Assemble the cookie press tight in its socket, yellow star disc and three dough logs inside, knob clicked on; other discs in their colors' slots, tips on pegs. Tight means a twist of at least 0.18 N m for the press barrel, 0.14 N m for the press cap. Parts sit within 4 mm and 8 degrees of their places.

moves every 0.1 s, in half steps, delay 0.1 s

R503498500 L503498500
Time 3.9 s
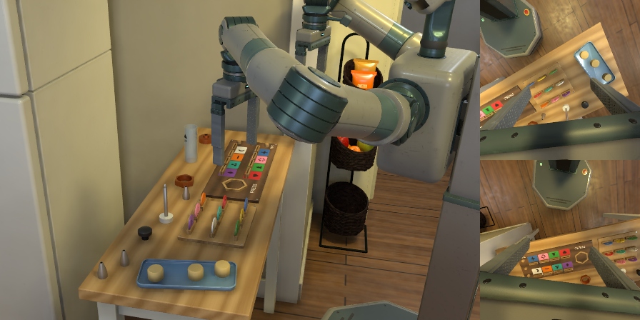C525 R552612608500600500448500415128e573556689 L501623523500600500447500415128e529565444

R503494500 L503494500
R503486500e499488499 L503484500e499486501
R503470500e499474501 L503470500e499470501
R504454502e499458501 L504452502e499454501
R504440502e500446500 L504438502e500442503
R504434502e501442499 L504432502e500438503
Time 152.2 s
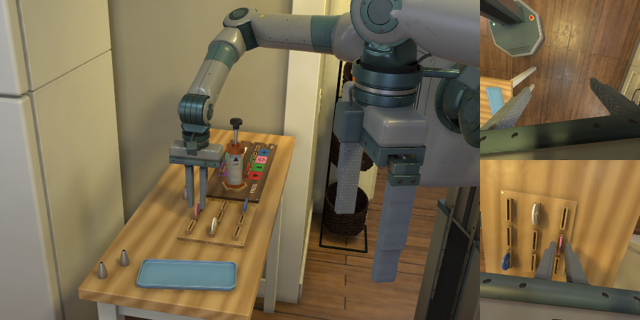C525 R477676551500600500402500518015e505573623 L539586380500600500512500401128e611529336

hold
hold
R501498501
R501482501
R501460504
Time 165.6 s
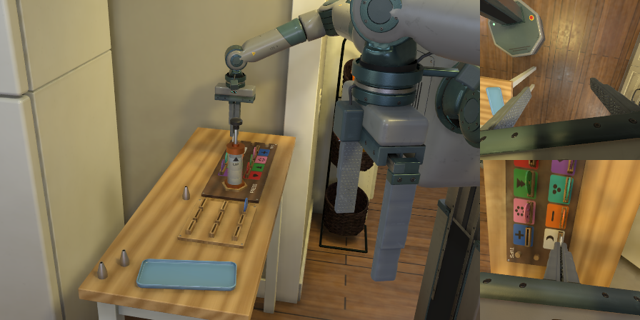C525 R499671665500600500402500518002e577568663 L539586381500600500512500401128e611528336

R506514500
R506520500
R501522499
R501520499
R501514499
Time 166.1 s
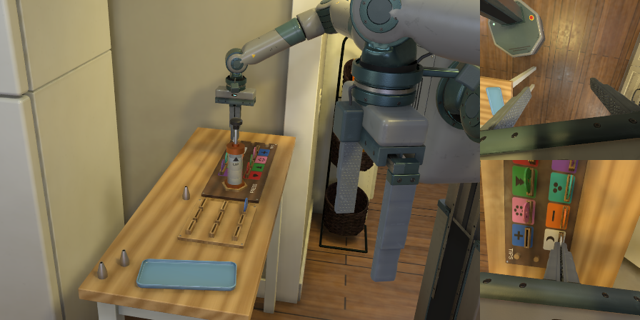C525 R500675666500600500402500518002e574567662 L539586381500600500512500401128e611528336

hold
R503502500
hold
hold
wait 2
R503498500500502500518
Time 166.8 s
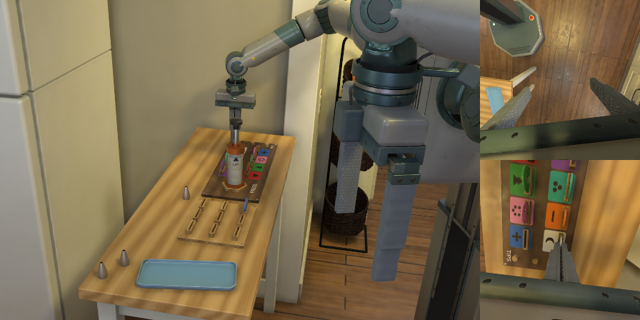C525 R500676665500600500402500518002e574567662 L539586381500600500512500401128e611527336

hold
hold
R500498500
R500488500
R501468499
R499440490
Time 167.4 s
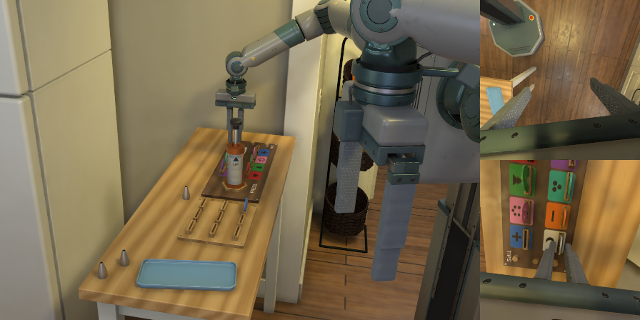C525 R500676666500600500402500519020e574567662 L539586381500600500512500401128e611527336

R494414473
R485404441
R472414406
R463436375
R455460355
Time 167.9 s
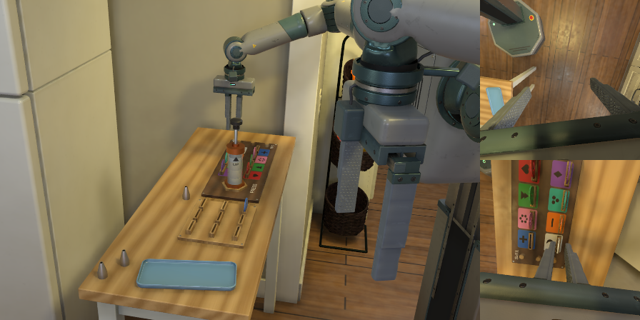C525 R497661656499600500402499519020e576566663 L539586381500600500512500401128e611527336

R453480346
R455492342499498499500
R455496342
R456498340e388488468 Le500500500
R456498340
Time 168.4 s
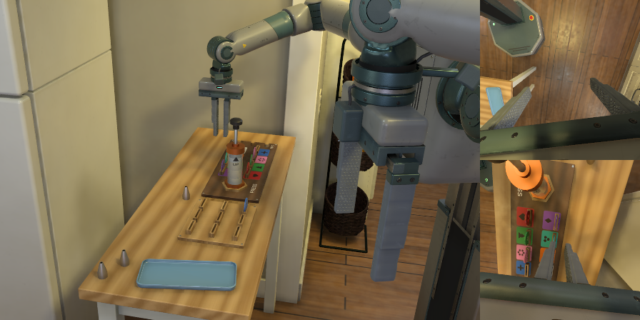C525 R487657626500600500402500518020e558565659 L539586381500600500512500401128e611527336

R458498339
R469496340
R488498336
R516498341e402496448
R549498348e418498453
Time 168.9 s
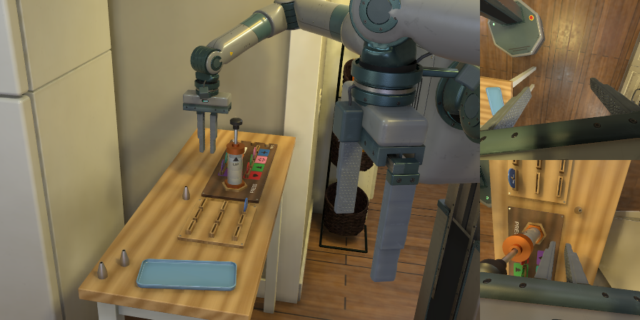C525 R480657594500600500402500518020e536563649 L539586380501600500512500401128e611528336

R582500364e438498461
R608502381
R622516399
R624540413
R603558432
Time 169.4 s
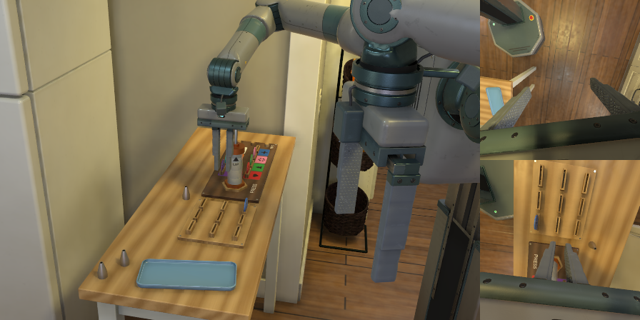C525 R497659568500600500402500518020e526565643 L539586380500600500512500401128e611528336

R572570454
R541560474
R519538488500500500500
R510518496
hold
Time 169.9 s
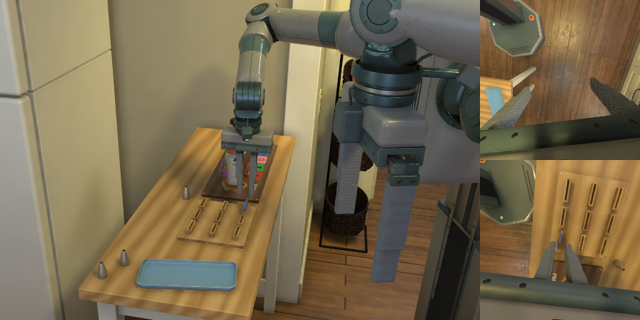C525 R509670560500600500402500518020e521572639 L539586380500600500512500401128e611528336

hold
hold
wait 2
Re495492497
R501498504
hold
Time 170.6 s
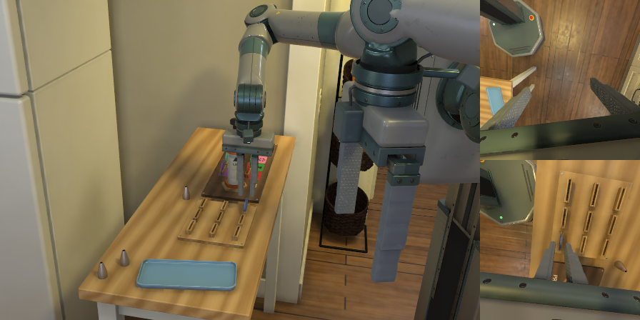C525 R509670560500600500402500518020e521572638 L539586380500600500512500401128e611528336

hold
R501500501
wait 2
R500508500
R500520500
R500532500
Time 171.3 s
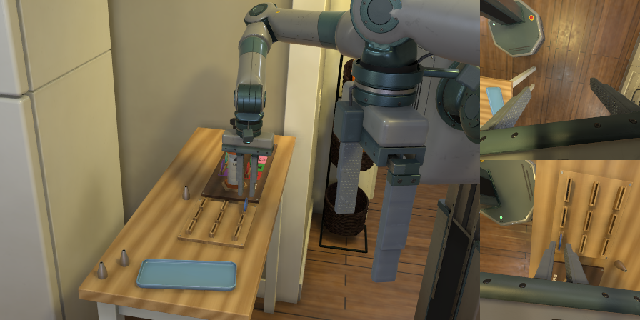C525 R509671561500600500402500518020e521572638 L539586380500600500512500401128e611528336

R501538501
R501530501
R503518500500500500480
hold
hold
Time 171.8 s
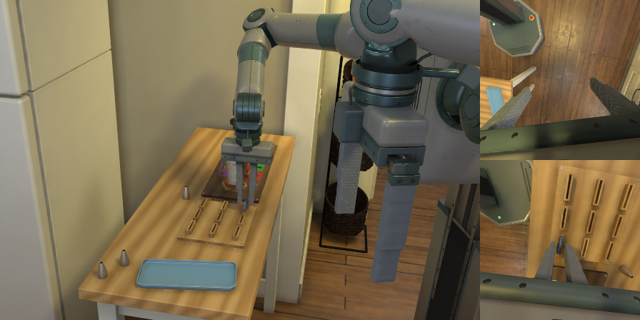C525 R509677560500600500402500518002e520575637 L539586380500600500512500401128e611528336

hold
R500496500
R500480500
R501454504
R507422523
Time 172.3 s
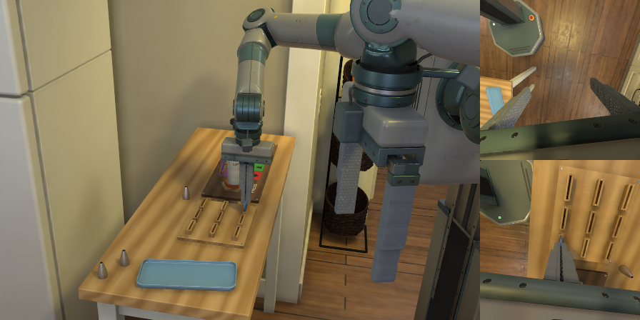C525 R509674560500600500402500518002e520574638 L539586380501600500512500401128e611528336

R513402550
R525406591e612448580
R534426625e655460595
R541456651499500499500e690476598
R544478662
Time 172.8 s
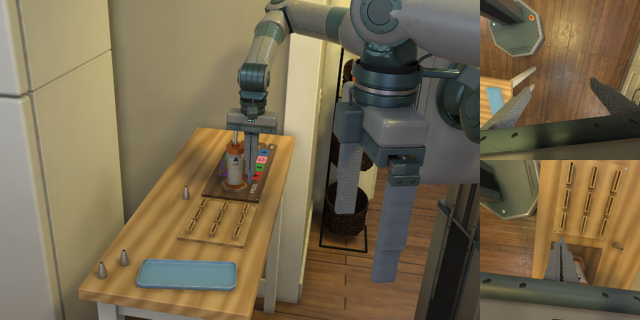C525 R513658578500600500402500518002e544565653 L539586380500600500512500401128e611528336

R540490668
R538496671
R529498673
R525498674e659514513
R516500676e636514505
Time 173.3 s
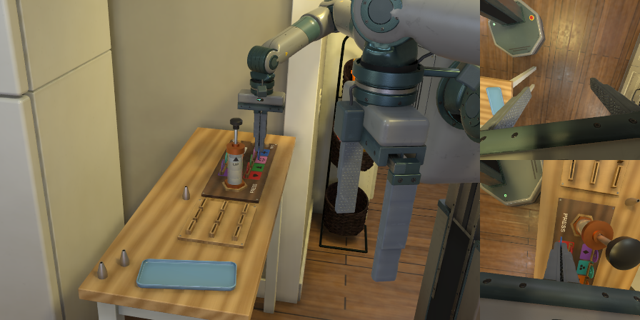C525 R519657612500600499402500518002e583567663 L539586380500600500512500401128e611528336

R510500676e609512499
R502502676e580512496
R498510674
R495530665
R496550651
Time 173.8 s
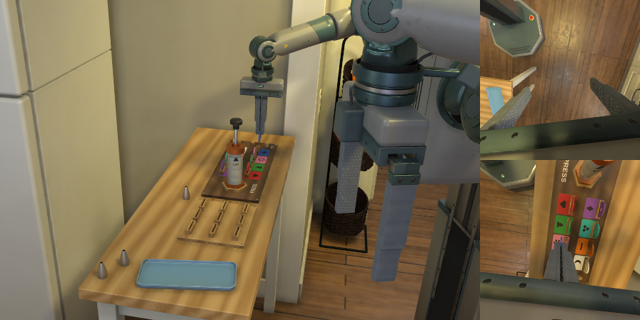C525 R520659646500600498402501518002e600569663 L539586381500600500512500401128e611527336

R497568613e487502501
R499572574
R498552537
R501530516
R501510504
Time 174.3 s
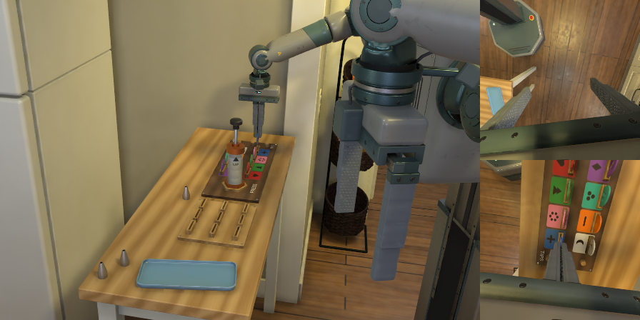C525 R519670662501600499402501518002e597569663 L539586381500600500512500401128e611527336

hold
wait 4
R503498497
R502498496
hold
hold
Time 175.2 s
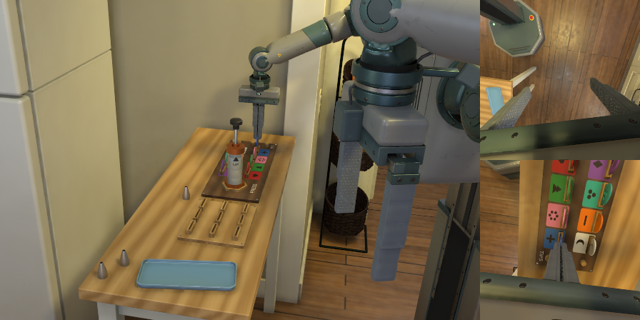C525 R519671662500600500402500518002e596569663 L539586381500600500512500401128e611527336

hold
R503502500
R503508500
R503514500
R503520500
R503522500
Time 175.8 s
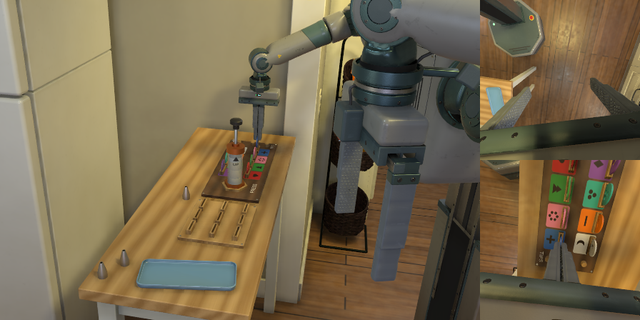C525 R519673662500600500402500518002e595568663 L539586381500600500512500401128e611527336

R503522500
hold
R501508499
hold
hold
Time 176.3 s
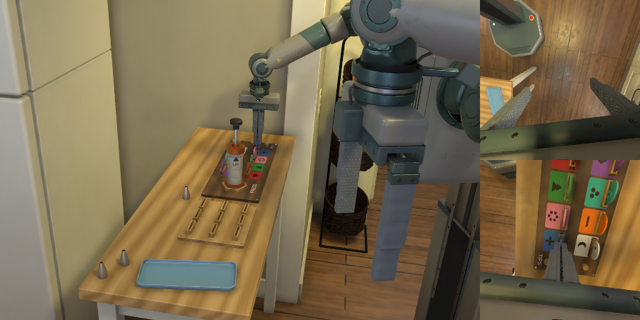C525 R519676662500600500402500518002e594568663 L539586381500600500512500401128e611527336

hold
hold
R503498500500502500518
hold
hold
hold
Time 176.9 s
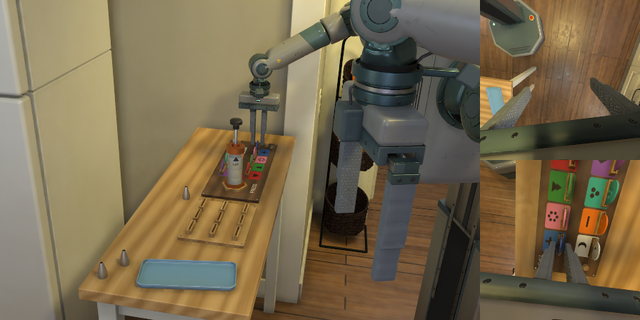C525 R519677662500600500402500519020e594568663 L539586381500600500512500401128e611527336

R501488499
R501468499
R488452487
R465444464
R437452436
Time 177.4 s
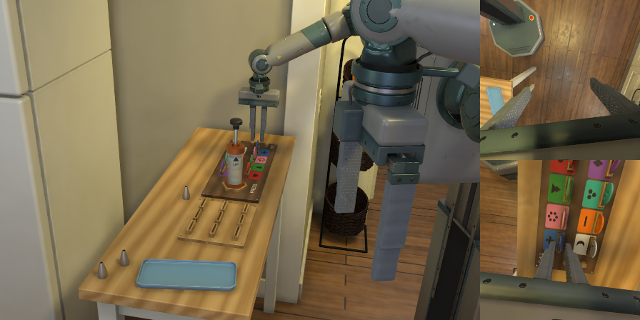C525 R518671660500600500402500519020e595568663 L539586381500600500512500401128e611527336

R413464412
R397478397500498500520
R391490388
R389494385
R389496385
